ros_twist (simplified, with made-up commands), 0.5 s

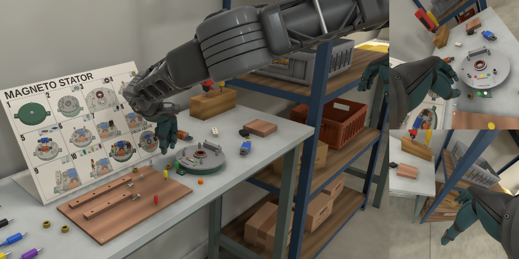R 384 -29 169, 0 0 -100, 100 1 0, 96, tips 15 -12 123, 21 106 124, 4 106 125, -13 107 122. L 422 600 54, 0 0 -100, -84 55 0, 22, tips 15 -28 125, 24 -65 126, 6 -65 126, -10 -41 66. Base. Camera -501 780 529, 88 -25 -41, -27 -96 1

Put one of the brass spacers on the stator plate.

right_twist: {linear: {x: 0.000, y: 0.000, z: 0.000}, angular: {x: 0.00, y: 0.00, z: 0.00}}
right_gripper: {position: 0.096}
right_thumb: {thumb_x: 0.000, thumb_y: 0.000, thumb_z: 0.000}
right_index: {index_x: 0.000, index_y: 0.000, index_z: 0.000}
right_middle: {middle_x: 0.000, middle_y: 0.000, middle_z: 0.000}
right_ring: {ring_x: 0.000, ring_y: 0.000, ring_z: 0.000}
left_twist: {linear: {x: -0.035, y: 0.003, z: 0.000}, angular: {x: 0.00, y: 0.00, z: 0.61}}
left_gripper: {position: 0.022}
left_thumb: {thumb_x: 0.000, thumb_y: 0.000, thumb_z: 0.000}
left_index: {index_x: 0.000, index_y: 0.000, index_z: 0.000}
left_middle: {middle_x: 0.000, middle_y: 0.000, middle_z: 0.000}
left_ring: {ring_x: 0.000, ring_y: 0.000, ring_z: 0.000}
cmd_vel: {linear: {x: 0.000, y: 0.000}, angular: {z: 0.000}}
